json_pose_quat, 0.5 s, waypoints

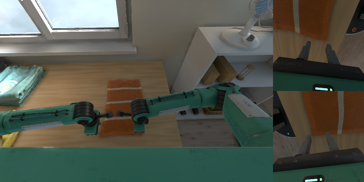R 338 -11 820, 0 0 -100, 100 3 0, 42. L 328 210 821, 1 0 -100, -100 -4 -1, 43. Base. Head 0 54. Camera 127 1 1454, 58 0 -81, 0 -100 0
{"right": {"position": [0.338, -0.011, 0.820], "rotation": [0.001, 0.696, 0.718, 0.001], "gripper": 0.042}, "left": {"position": [0.328, 0.210, 0.821], "rotation": [0.005, -0.719, 0.694, -0.006], "gripper": 0.043}, "base": [0.000, 0.000, 0.000], "head": [0.000, 0.948]}

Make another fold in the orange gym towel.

{"right": {"position": [0.339, -0.021, 0.766], "rotation": [0.004, 0.699, 0.715, -0.003]}, "left": {"position": [0.326, 0.201, 0.769], "rotation": [0.004, -0.719, 0.695, 0.001]}}
